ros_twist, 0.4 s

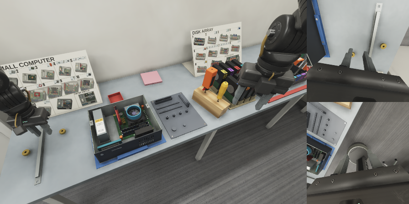R 430 -309 307, 0 0 -100, -41 -91 0, 56. L 481 426 115, 0 0 -100, -17 99 0, 32. Base. Head -3 47. Camera 130 -4 648, 68 -4 -73, -5 -100 0

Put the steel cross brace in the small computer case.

right_twist: {linear: {x: 0.000, y: 0.000, z: 0.000}, angular: {x: 0.00, y: 0.00, z: 0.00}}
right_gripper: {position: 0.056}
left_twist: {linear: {x: -0.046, y: 0.135, z: -0.079}, angular: {x: 0.01, y: 0.00, z: 0.34}}
left_gripper: {position: 0.032}
cmd_vel: {linear: {x: 0.000, y: 0.000}, angular: {z: 0.000}}
head: {pan: 0.00, tilt: 0.00}
